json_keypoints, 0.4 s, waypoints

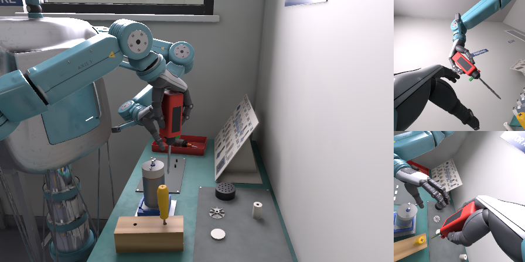R 495 -25 382, 0 0 -100, 37 93 0, 36, tips 15 20 124, 24 71 125, 7 71 125. L 433 52 307, 82 -31 -47, -44 17 -88, 96, tips 15 12 123, 24 -106 124, 7 -106 126. Base. Camera 832 -574 619, -40 83 -38, 90 44 1
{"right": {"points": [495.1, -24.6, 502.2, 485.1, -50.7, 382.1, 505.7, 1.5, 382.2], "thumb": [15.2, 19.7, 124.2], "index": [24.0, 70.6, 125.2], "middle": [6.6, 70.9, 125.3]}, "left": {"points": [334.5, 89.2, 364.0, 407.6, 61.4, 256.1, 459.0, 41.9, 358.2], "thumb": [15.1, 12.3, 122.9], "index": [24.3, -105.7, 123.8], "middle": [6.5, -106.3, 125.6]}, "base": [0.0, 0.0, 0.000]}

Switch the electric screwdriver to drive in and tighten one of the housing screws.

{"right": {"points": [495.8, -24.6, 503.5, 487.7, -44.1, 383.5, 503.0, -4.9, 383.5], "thumb": [17.8, 51.6, 114.2], "index": [22.6, 58.4, 122.5], "middle": [5.9, 56.8, 120.8]}, "left": {"points": [348.9, 82.9, 356.3, 421.7, 55.2, 248.2, 473.4, 35.8, 350.2], "thumb": [15.3, 11.9, 123.4], "index": [24.1, -105.2, 124.5], "middle": [6.5, -106.4, 125.5]}, "base": [-0.1, -0.1, 0.000]}
